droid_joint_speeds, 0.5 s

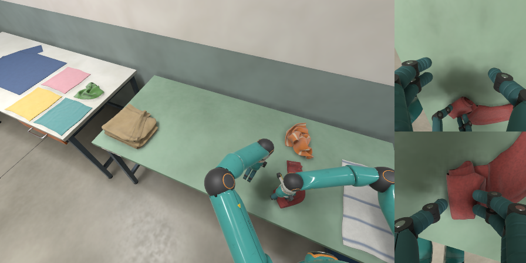R joints 118 33 -90 101 -87 84 -12, 426 7 845, 4 -16 -99, 25 -95 17, 34, tips 0 -26 145, 12 25 146, -12 25 146. L joints 135 58 -114 94 -63 68 18, 532 156 916, -1 0 -100, 83 -56 -1, 79, tips 0 49 145, 12 -47 147, -12 -48 147. Torso joints 409. Base. Camera 148 421 1786, 59 2 -81, 2 -100 -1

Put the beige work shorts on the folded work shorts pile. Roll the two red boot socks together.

[-0.07, -0.04, -0.05, -0.03, -0.07, -0.05, 0.02, 0.72, 0.000, 0.000, 0.000, 0.000, 0.000, 0.000, 0.000, 0.000, 0.000, 0.00, 0.00, 0.00, 0.00, 0.00, 0.00, 0.00, 0.37, 0.000, 0.000, 0.000, 0.000, 0.000, 0.000, 0.000, 0.000, 0.000, 0.000, 0.000, 0.000, 0.000]
